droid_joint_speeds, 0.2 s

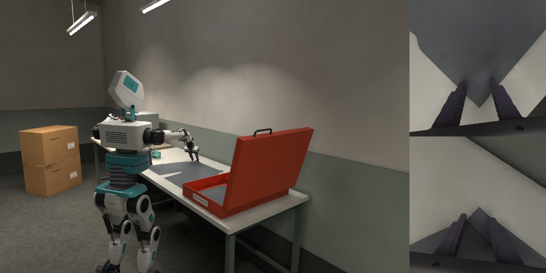R joints 85 9 -124 31 -79 39 30, 773 -214 828, 55 -3 -84, -4 -100 0, 45. L joints 103 26 -127 94 -75 49 -16, 485 101 823, 4 -17 -98, -97 -26 0, 45. Torso joints 354. Base. Camera -1436 -1127 1512, 92 34 -19, 35 -94 1

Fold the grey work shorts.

[-0.09, -0.04, 0.03, -0.12, 0.03, -0.02, -0.09, 0.65, -0.14, 0.04, 0.10, -0.03, -0.14, 0.04, 0.03, 0.65, 0.003, 0.000, 0.000, 0.00]
